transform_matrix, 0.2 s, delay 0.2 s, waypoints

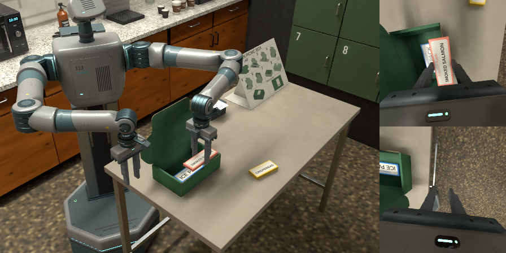R 644 39 162, 0 0 -100, 45 -89 0, 39. L 582 347 128, 1 1 -100, 90 44 1, 57. Base. Camera 1730 -140 1155, -77 29 -57, 35 94 1
right matrix: 0.895 0.446 0.000 0.644 0.446 -0.895 -0.005 0.039 -0.002 0.004 -1.000 0.162; gripper: 0.039
left matrix: -0.443 0.896 0.008 0.582 0.896 0.443 0.006 0.347 0.002 0.010 -1.000 0.128; gripper: 0.057
base: 0.000 0.000 0.000

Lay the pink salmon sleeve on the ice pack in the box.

right matrix: 0.895 0.446 0.001 0.643 0.446 -0.895 -0.005 0.039 -0.001 0.005 -1.000 0.162
left matrix: -0.459 0.889 -0.004 0.531 0.889 0.459 0.000 0.312 0.002 -0.003 -1.000 0.048; gripper: 0.055
base: 0.000 0.000 -0.001
